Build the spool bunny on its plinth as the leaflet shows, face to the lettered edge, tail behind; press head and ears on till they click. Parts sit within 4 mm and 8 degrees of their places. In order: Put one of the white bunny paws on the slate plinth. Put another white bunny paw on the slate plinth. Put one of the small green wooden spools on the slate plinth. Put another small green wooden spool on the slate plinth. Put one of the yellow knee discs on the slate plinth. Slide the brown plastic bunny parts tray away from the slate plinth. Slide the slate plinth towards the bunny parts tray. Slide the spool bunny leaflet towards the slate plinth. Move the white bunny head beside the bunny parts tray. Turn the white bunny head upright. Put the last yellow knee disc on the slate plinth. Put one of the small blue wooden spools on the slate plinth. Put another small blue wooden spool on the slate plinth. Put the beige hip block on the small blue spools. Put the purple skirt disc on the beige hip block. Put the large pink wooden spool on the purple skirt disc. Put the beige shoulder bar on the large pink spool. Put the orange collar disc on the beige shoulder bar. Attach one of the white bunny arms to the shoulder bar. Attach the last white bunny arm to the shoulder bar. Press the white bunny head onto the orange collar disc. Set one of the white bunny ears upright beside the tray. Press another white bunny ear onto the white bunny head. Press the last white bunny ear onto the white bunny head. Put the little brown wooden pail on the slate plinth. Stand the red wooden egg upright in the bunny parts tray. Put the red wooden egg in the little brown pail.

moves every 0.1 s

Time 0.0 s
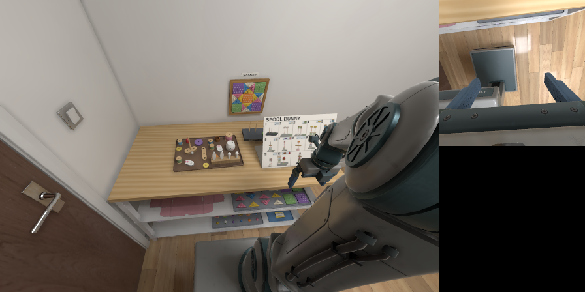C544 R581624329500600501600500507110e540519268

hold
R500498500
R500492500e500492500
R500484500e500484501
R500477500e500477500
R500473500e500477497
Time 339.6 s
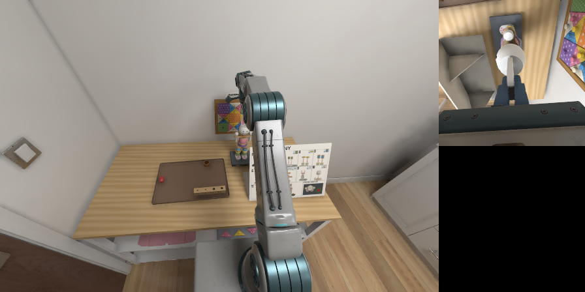C544 R539622428519598502492500600007e529553340

R500503499
hold
hold
hold
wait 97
R500500500
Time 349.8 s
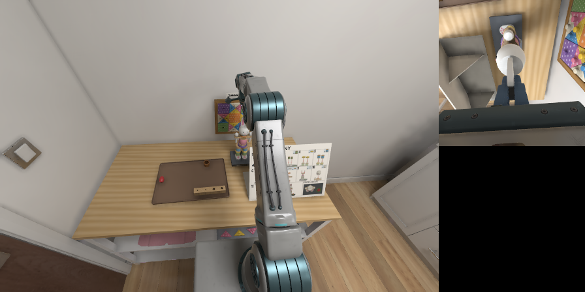C544 R539623427519598502492500600007e529553340

R500501500
hold
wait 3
R500501500500500500510
hold
hold
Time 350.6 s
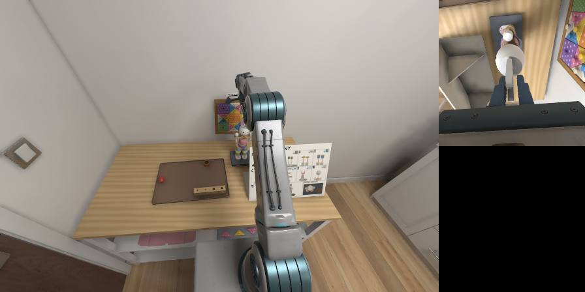C544 R539624428519598502492500600017e529553340

hold
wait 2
R500491500
R500481500
R500469500
R498463499
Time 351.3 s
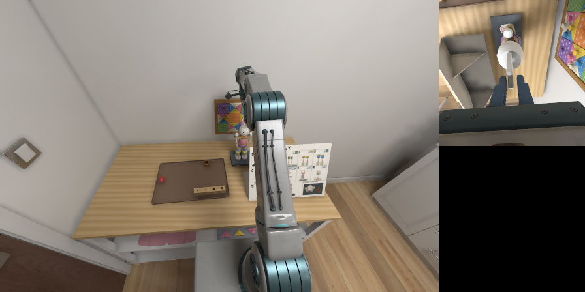C544 R539615427519598502492500600017e529552340

R489461497500503501500
R478466494500506503500
R464489490500509506500
R456514487500511507535
R452530486500513508500
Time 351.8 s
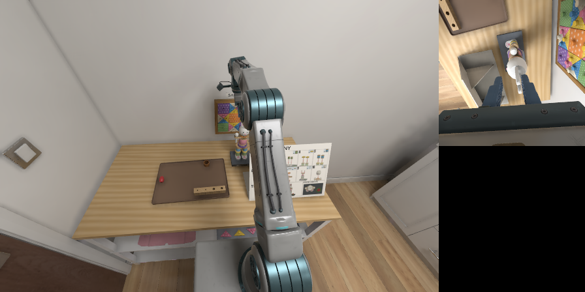C544 R524609423512599500505499600047e526550337

R452533486500513508500
R452533486501513508500
R453534487501512508500e483497493
R453533487502512508500
R453534487502512507500
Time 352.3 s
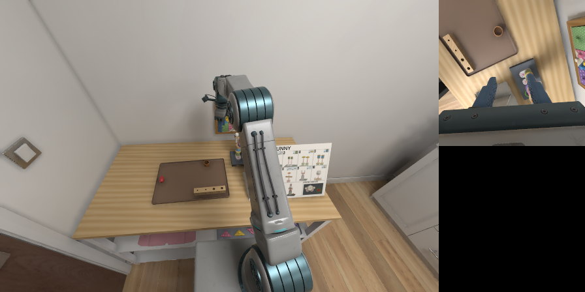C544 R500626417498600501527500596052e518548333

R455535487502512507500
R458539489502511507500
R465544491502510506500
R471549492502508504500
R481552494502505503500
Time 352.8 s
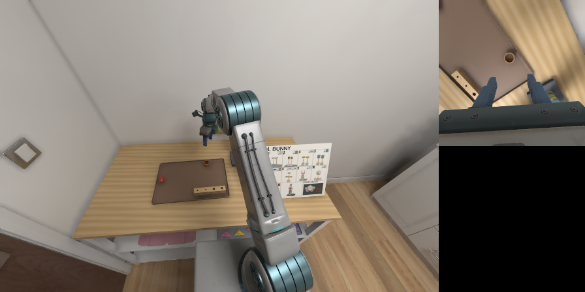C544 R482648412489599505543500590052e511550334

R488555496501503502500
R495556498
R498557499
R500554499
R501549499
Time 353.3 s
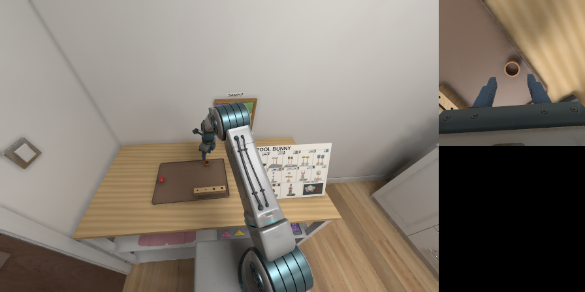C544 R480676411488599506545500589052e508562342

R501537499
R500525500
R500513500
R500507500
hold
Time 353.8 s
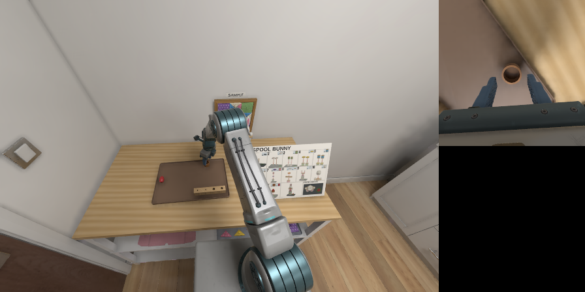C544 R480686411488599506545500589052e507569346

R500501500
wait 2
R500507500
R500514500
R500518500
R500514500e496508502
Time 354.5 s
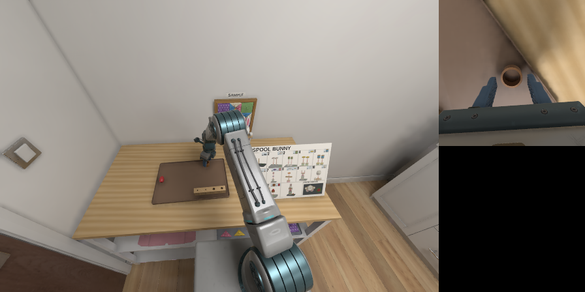C544 R480690411488599506545500589052e507572348

R500508499
hold
hold
R501499500501500500460
R500500501501500500460
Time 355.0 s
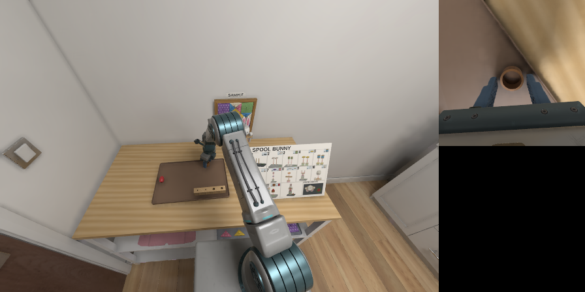C544 R480692411488599506545500589037e506573348

R500500500500500500463
hold
hold
hold
R500494500
R500486500
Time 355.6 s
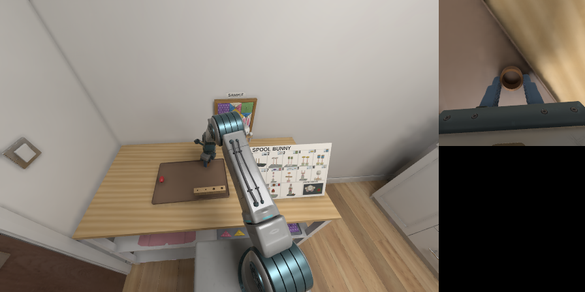C544 R480692411488599506545500589037e506573348

R500474501
R500465501
R500453501
R500446500
R500441500
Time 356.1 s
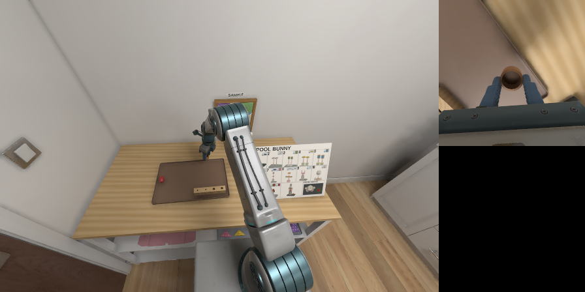C544 R480673411488599507545500589037e508562341

R500441500
R500441501
R500442501
R501442501
R504442501
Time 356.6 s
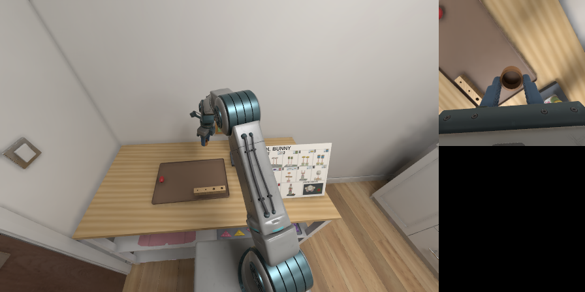C544 R480643411488599506545500589037e511549332

R512444502500498500500e508483485
R521447502500496500500
R533455503500494501500
R544463504499492500500
R552474505499490500500
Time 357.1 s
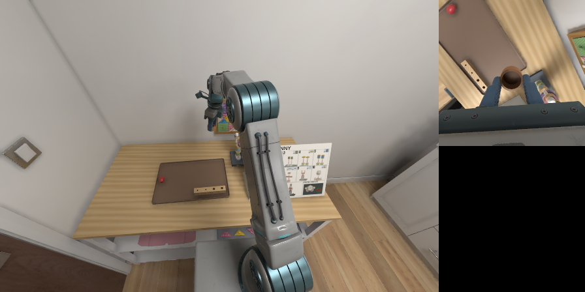C544 R493618412487599506538500593037e519541326

R555482505499490500500
R556486504500490500500
R557488504500490500500
R558489505500489500500
R558489505500489500500
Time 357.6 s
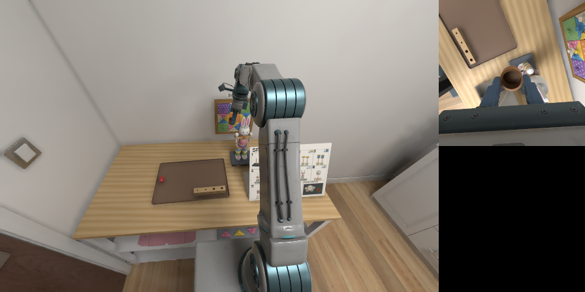C544 R521611415486599503520500598037e532540327

R558489505500489500500
R557489504500490500500
R558493505500490500500
R557501505500490500500
R550518504500491500500e520514512
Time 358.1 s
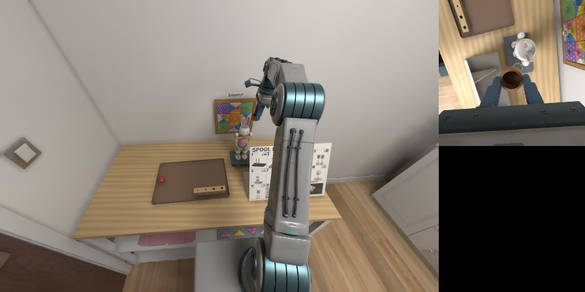C544 R549607417486599500502500600037e545544331

R540534502500492500500e516514511
R524548501500495500500e510512510
R512555500
R503558500
R500559499
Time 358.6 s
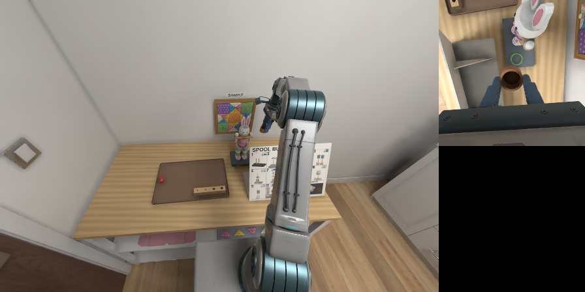C544 R561630418486599499494500600037e550550336

R500559499
R500558499
R499558499
R499558500
R500555499
